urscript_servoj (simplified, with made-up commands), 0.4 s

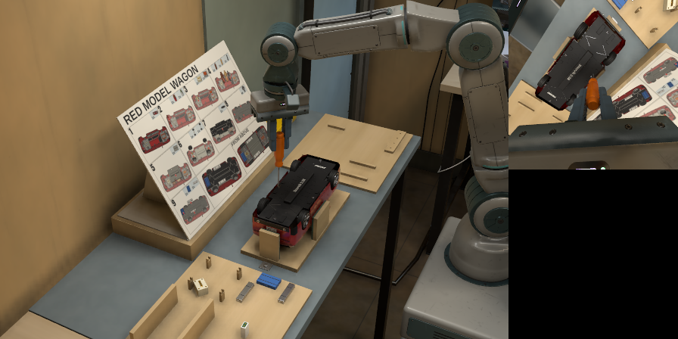R joints -21 10 -3 92 1 77 -119, 493 147 223, 1 0 -100, 68 74 1, 17. Torso joints 368. Camera -48 1219 983, 40 -72 -57, -88 -48 -2
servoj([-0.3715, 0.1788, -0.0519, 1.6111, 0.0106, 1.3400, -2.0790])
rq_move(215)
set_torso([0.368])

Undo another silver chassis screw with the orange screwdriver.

servoj([-0.4651, 0.1769, -0.1069, 1.6158, 0.0212, 1.3410, -1.1120])
rq_move(254)
